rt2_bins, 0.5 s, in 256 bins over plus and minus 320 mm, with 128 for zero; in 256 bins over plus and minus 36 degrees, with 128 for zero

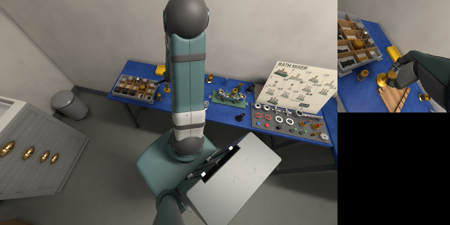R 456 -213 159, -1 0 -100, 87 -50 0, 23, tips 16 28 124, 22 66 125, 4 65 125. Base. Head -38 62. Camera -9 133 856, 37 -29 -88, -62 -79 0

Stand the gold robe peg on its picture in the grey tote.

0 167 156 128 127 128 171 234 128 128 128 128 128 128 128 128 128 128 128 128 128 128
